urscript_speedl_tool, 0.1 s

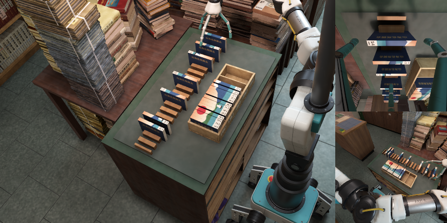R 45 1264 1357, -15 96 -25, 49 -15 -86, 175, tips 0 -108 193, 94 54 192, -93 54 192. Base. Camera 1397, -12 81 57, 99 15 0

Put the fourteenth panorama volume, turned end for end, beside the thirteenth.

speedl(in_tool([0.017, -0.008, 0.048, 0.00, 0.00, 0.00]), a=5)
rq_move(0)
set_thumb([0.000, 0.032, 0.013])
set_index([-0.025, -0.015, 0.011])
set_middle([0.025, -0.015, 0.011])
set_base([0.000, 0.000, 0.00])
